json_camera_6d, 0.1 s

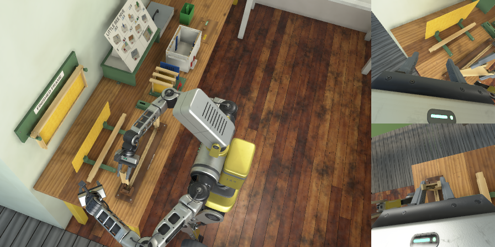R -307 255 1694, -25 90 35, -94 -31 13, 35. L -447 295 1605, -36 -22 91, 90 -34 28, 70. Base. Camera 1781, 6 -53 -85
{"right": {"position": [-0.307, 0.255, 1.694], "rotation": [-0.223, 0.303, -0.927, -0.943, -0.307, 0.127], "gripper": 0.035}, "left": {"position": [-0.447, 0.295, 1.605], "rotation": [-0.246, -0.915, -0.320, 0.899, -0.338, 0.277], "gripper": 0.070}, "base": [0.000, 0.000, 0.000]}

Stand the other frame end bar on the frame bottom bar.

{"right": {"position": [-0.304, 0.276, 1.692], "rotation": [-0.222, 0.300, -0.928, -0.942, -0.310, 0.125], "gripper": 0.000}, "left": {"position": [-0.447, 0.295, 1.605], "rotation": [-0.245, -0.915, -0.320, 0.900, -0.338, 0.276], "gripper": 0.070}, "base": [0.000, 0.000, 0.000]}
